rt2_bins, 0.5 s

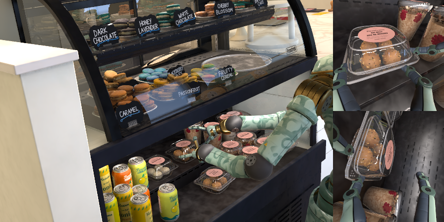R 572 199 671, 80 48 -37, 26 28 92, 82, tips 0 -44 98, 0 49 97. L 546 245 626, 82 -41 -40, -44 -90 3, 74, tips 0 24 97, 0 -61 88. Camera -503 1288 1342, 71 -62 -33, -68 -72 -10

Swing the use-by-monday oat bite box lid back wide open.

0 128 128 128 128 128 128 0 128 124 128 128 128 128 128 128 131 120 132 129 74 128 128 128 128 128 128
